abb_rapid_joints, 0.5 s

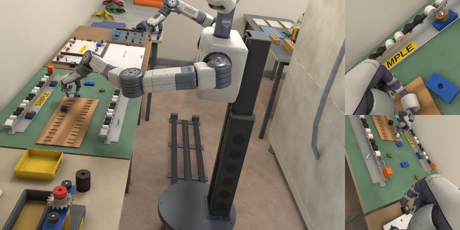R joints 102 107 -80 117 114 -79 -27, 355 -440 225, 0 0 -100, 77 64 0, 25, tips 15 19 124, 15 75 125, 6 43 74, -10 40 66, -21 39 59. L joints 78 8 -84 61 46 -67 61, 715 -7 32, 0 0 -100, -100 -1 0, 12, tips 15 -25 124, 16 -60 126, 7 -44 74, -10 -40 65, -22 -40 59. Torso joints 672. Base. Camera 301 1512 813, -5 -88 -48, -99 -1 12
T_ROB_R: MoveAbsJ [102.4,107.3,-79.6,117.3,114.4,-78.5,-27.4], vmax, fine, tool0;
T_ROB_R: g_MoveTo 24.7;
T_ROB_R: Set_thumb [14.6,19.4,124.0];
T_ROB_R: Set_index [15.3,74.8,125.3];
T_ROB_R: Set_middle [6.3,43.3,73.9];
T_ROB_R: Set_ring [-9.8,40.5,66.0];
T_ROB_R: Set_little [-21.2,38.7,59.2];
T_ROB_L: MoveAbsJ [77.9,7.6,-84.5,60.8,46.0,-66.9,60.5], vmax, fine, tool0;
T_ROB_L: g_MoveTo 12.2;
T_ROB_L: Set_thumb [14.9,-24.8,124.4];
T_ROB_L: Set_index [15.7,-60.0,126.1];
T_ROB_L: Set_middle [6.6,-43.9,74.0];
T_ROB_L: Set_ring [-9.6,-40.0,65.4];
T_ROB_L: Set_little [-21.6,-39.6,59.1];
Set_torso [672.1];
Set_base [0.0,0.0,0.0];

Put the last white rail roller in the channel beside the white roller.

T_ROB_R: MoveAbsJ [102.4,107.4,-79.5,117.3,114.4,-78.5,-27.4], vmax, fine, tool0;
T_ROB_R: Set_thumb [14.3,20.0,124.8];
T_ROB_R: Set_middle [6.3,43.7,73.7];
T_ROB_R: Set_ring [-9.9,40.5,66.2];
T_ROB_R: Set_little [-20.8,38.8,59.2];
T_ROB_L: MoveAbsJ [79.1,7.9,-83.6,62.3,46.7,-68.9,60.5], vmax, fine, tool0;
T_ROB_L: g_MoveTo 0.0;
T_ROB_L: Set_thumb [15.9,-42.4,120.4];
T_ROB_L: Set_index [17.8,-44.1,120.1];
T_ROB_L: Set_middle [6.7,-44.0,68.8];
T_ROB_L: Set_ring [-9.6,-40.0,61.1];
T_ROB_L: Set_little [-20.9,-39.6,54.5];
